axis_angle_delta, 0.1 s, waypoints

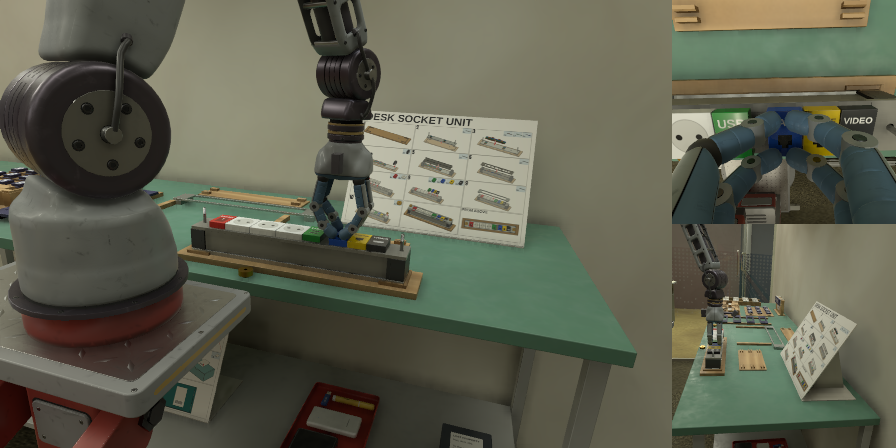R 626 -175 89, 0 0 -100, 0 -100 0, 2, tips 18 -10 145, 18 9 145, -18 9 145, -18 -10 145. Base. Camera -65 -368 322, 91 27 -30, 30 -95 4

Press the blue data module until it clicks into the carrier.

position: 0.0 0.1 0.4; rotation: -0.08 0.31 0.95 0.9; gripper: 0.0; thumb: 0.0 1.6 -0.8; index: 0.0 -2.3 -1.2; middle: 0.0 -2.3 -1.2; ring: 0.0 2.4 -1.2
base: 0.0 0.0 0.0
